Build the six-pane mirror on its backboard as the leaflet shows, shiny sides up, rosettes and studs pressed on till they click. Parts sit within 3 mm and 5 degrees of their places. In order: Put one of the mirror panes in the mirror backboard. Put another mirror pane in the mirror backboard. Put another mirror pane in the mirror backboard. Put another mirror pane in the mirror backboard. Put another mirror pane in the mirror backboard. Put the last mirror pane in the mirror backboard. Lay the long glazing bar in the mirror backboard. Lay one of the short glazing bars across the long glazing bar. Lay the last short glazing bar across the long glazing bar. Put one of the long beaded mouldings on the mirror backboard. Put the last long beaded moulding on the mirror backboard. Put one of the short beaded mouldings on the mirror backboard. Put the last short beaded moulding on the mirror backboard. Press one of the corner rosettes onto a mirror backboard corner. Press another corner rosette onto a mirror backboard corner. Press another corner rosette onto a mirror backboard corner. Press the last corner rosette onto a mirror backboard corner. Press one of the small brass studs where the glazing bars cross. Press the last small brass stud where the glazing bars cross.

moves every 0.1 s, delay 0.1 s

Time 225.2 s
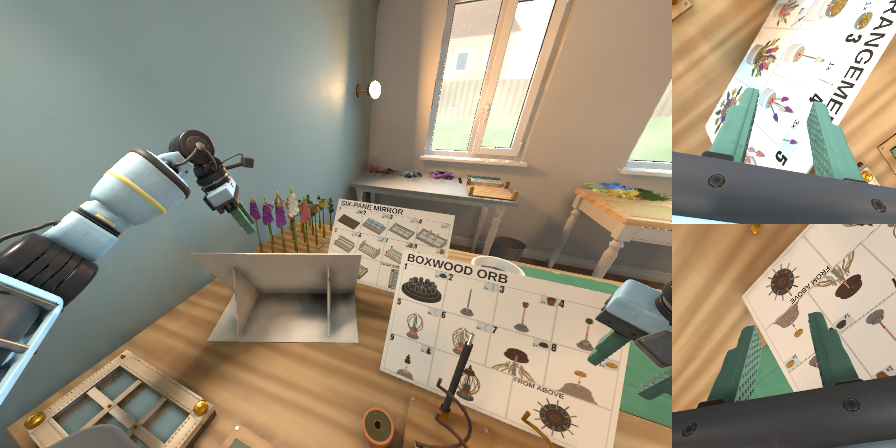C526 R593580298507598519444488582039e623545217 L442567384540591513531500405040e394552318 E526526

B507521421
B507521420
B507520421
B506519423
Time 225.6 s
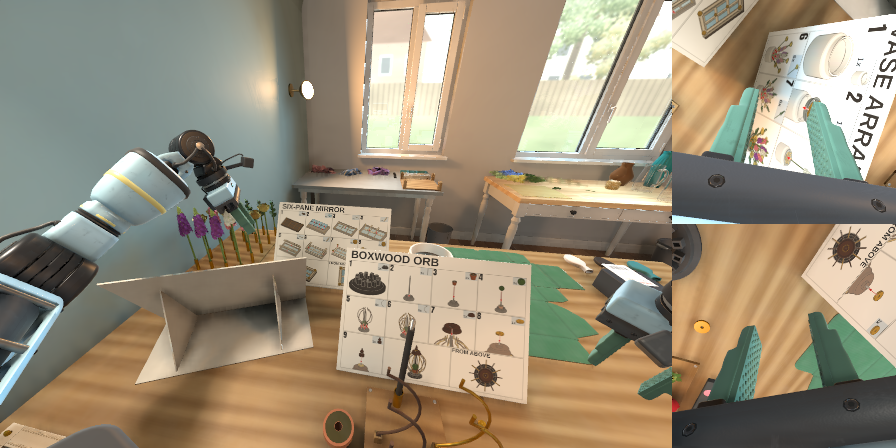C526 R594580298507598519444488582039e623545221 L442567384540591513531500405040e392552314 E526526

B506519425
B506518429
B505517434
B505515440
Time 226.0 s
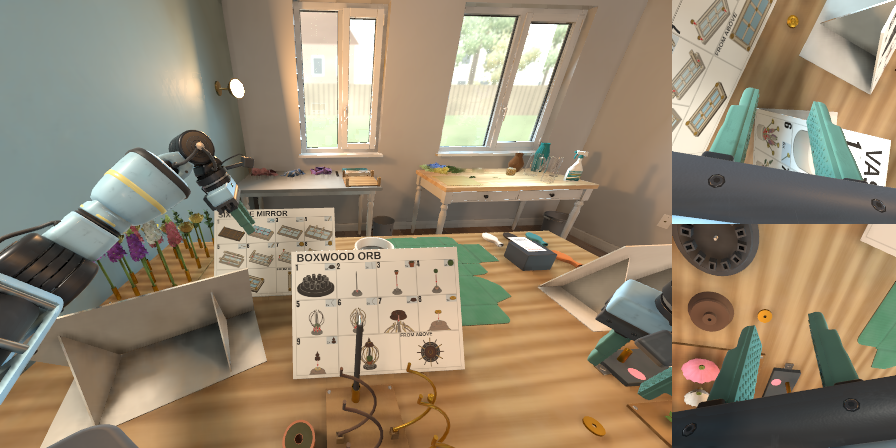C526 R594580298507598519444488582039e623545221 L442567384540591513531500405040e392552314 E526526

B504514446
B503512454
B503510462
B502507471
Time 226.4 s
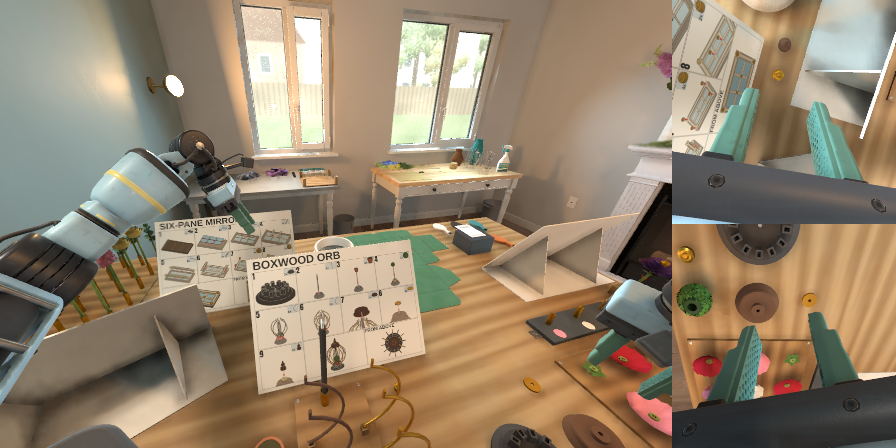C526 R593580298507598519444488582039e623545221 L442567384540591513531500405040e392552314 E526526

B501505480
B501503489
hold
hold
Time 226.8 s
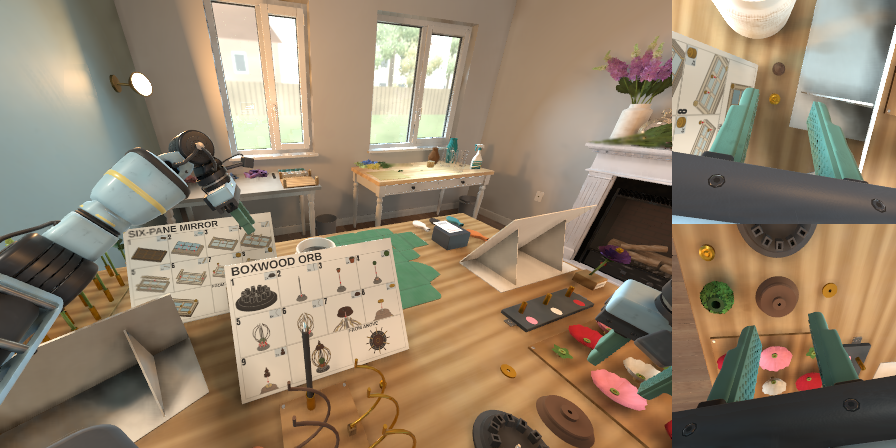C526 R593580298507598519444488582039e623545221 L442567384540591513531500405040e392552314 E526526

hold
hold
E493500
E471500
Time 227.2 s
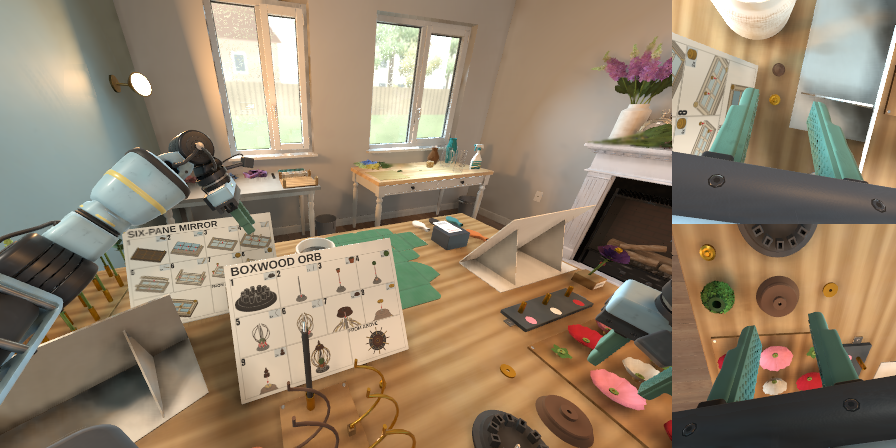C526 R593580298507598519444488582039e623545221 L442567384540591513531500405040e392552314 E526526

E442500
E420500
E418500
E438500
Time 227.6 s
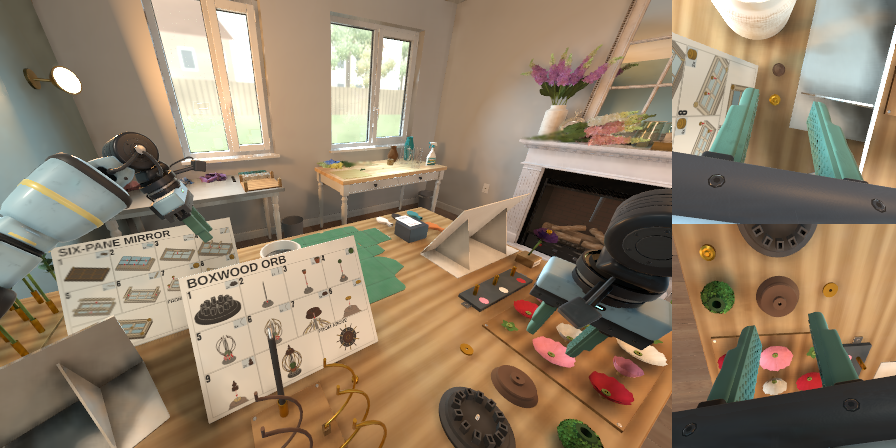C526 R573580320502598520426488566039e620545252 L405567366535591523554500416040e373552286 E512526

hold
hold
hold
hold
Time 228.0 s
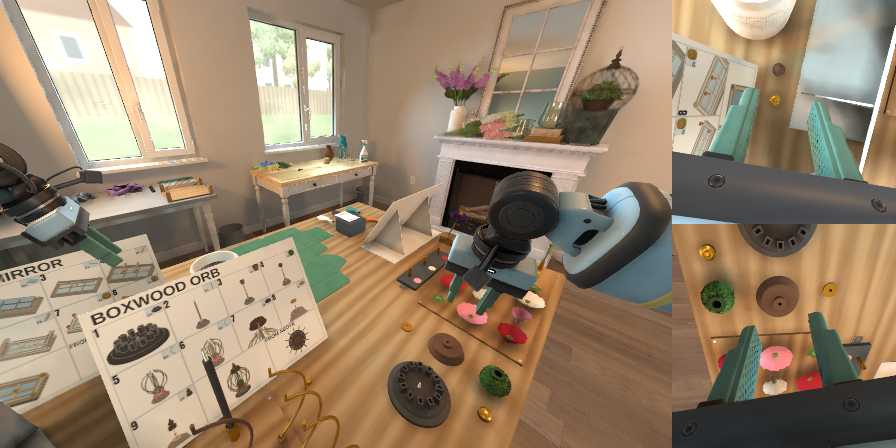C526 R557580331499598520416488553039e615545272 L384567349531591528567500425040e365552265 E503526

hold
hold
R501502499
R503511495499503501500
R507522491497507501500
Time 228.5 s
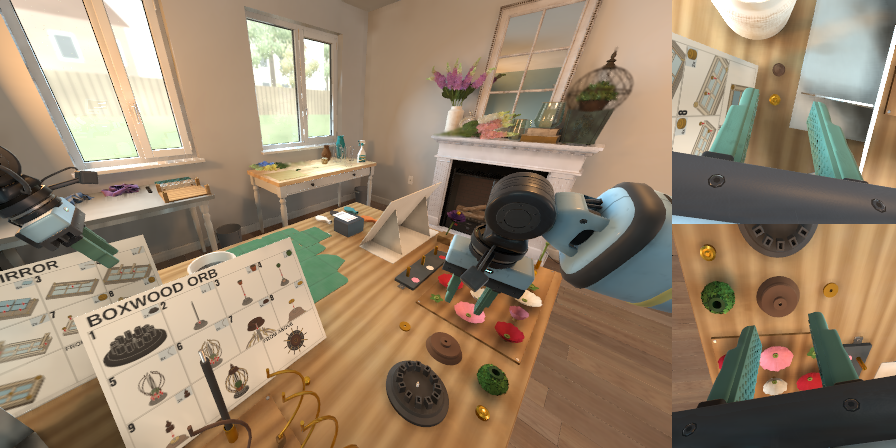C526 R557582330499598519417488554039e615546271 L383567349531591528567500426040e365552264 E503526

R510533487496510501500
R512540484495512502500
R513543482495513502500
R513543482495513502500
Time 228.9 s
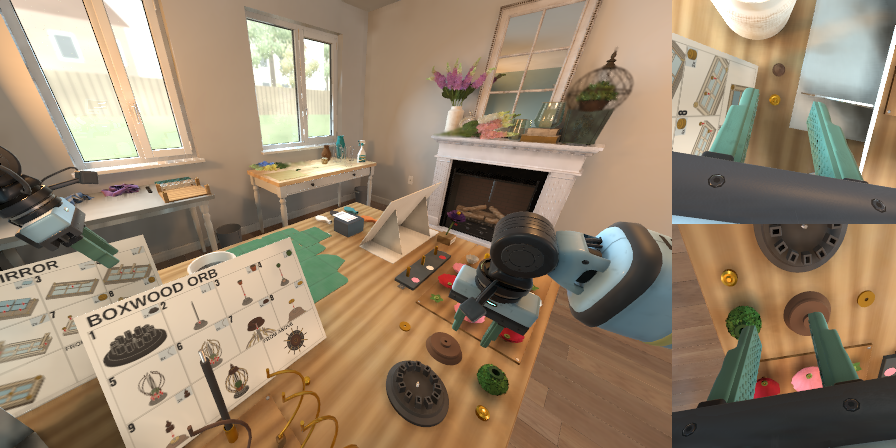C526 R561597325499599513426490567039e619551268 L383567349531591528567500426040e365552264 E503526

R514543482495513501500e510515487
R514543482494513501500e510512487
R514543484495513501500
R514541486495513500500
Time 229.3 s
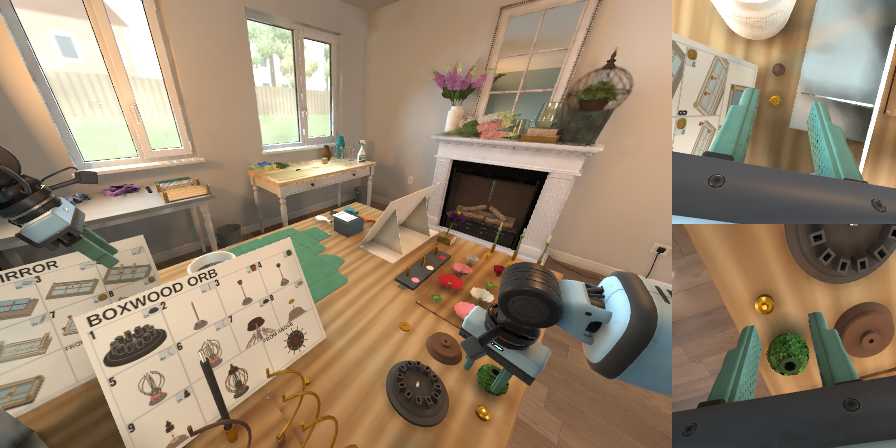C526 R568618316499600505443496582039e625560261 L383567349531591528567500426040e365552264 E503526

R513535491496511500500
R512528498497508500500
R508523500
R502518500
